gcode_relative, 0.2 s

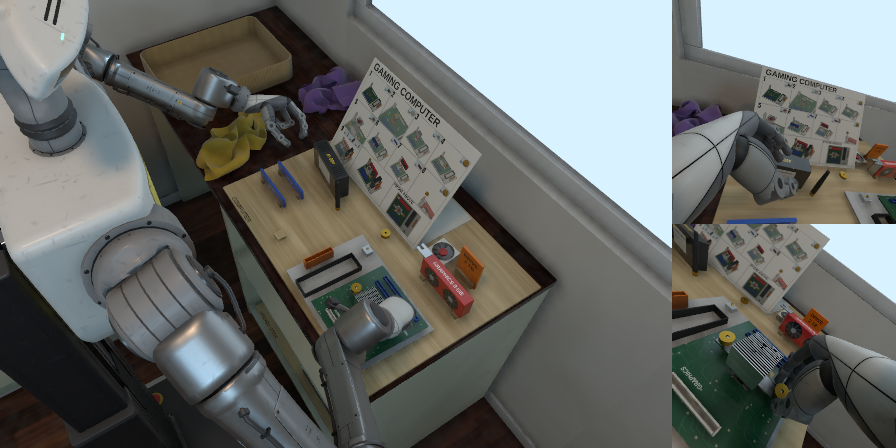R 458 -213 64, -1 5 -100, 98 20 0, 20, tips 15 31 135, 25 67 136, 7 67 136, -11 43 71. L 530 301 185, 13 -76 -64, -98 -18 0, 32, tips 15 -26 134, 26 -75 135, 7 -75 136, -11 -44 71. Base. Camera 81 -602 1133, 33 51 -79, 84 -53 0

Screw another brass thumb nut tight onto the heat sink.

T1 G91 G1 X0.0 Y0.0 Z0.0 A0.0 B0.0 C0.0 S16.1
T1 M100 (thumb) -0.4 -0.2 -0.2
T1 M100 (index) 0.0 -1.8 0.0
T1 M100 (middle) 0.0 -0.9 -0.3
T2 G91 G1 X0.0 Y0.0 Z0.0 A0.0 B0.0 C0.0 S32.1
